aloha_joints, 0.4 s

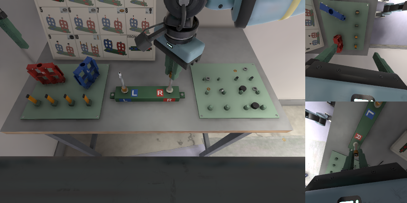R joints 139 21 -107 103 -73 77 -53, 470 -55 117, 0 0 -100, 76 65 0, 15. L joints 139 66 -91 116 -75 102 -49, 433 331 198, -1 1 -100, -99 17 1, 110. Torso joints 378. Base. Head 0 60. Camera 191 0 437, 50 0 -87, 0 -100 0
[2.421, 1.151, -1.590, 2.017, -1.317, 1.784, -0.851, 1.00, 2.434, 0.360, -1.871, 1.789, -1.278, 1.337, -0.931, 0.13, 0.378, 0.000, 0.000, 0.000, 0.001, 1.049]

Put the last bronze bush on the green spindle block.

[2.421, 1.150, -1.590, 2.016, -1.317, 1.784, -0.852, 1.00, 2.394, 0.358, -1.894, 1.798, -1.324, 1.303, -0.916, 0.00, 0.378, 0.000, 0.000, 0.000, 0.003, 1.048]
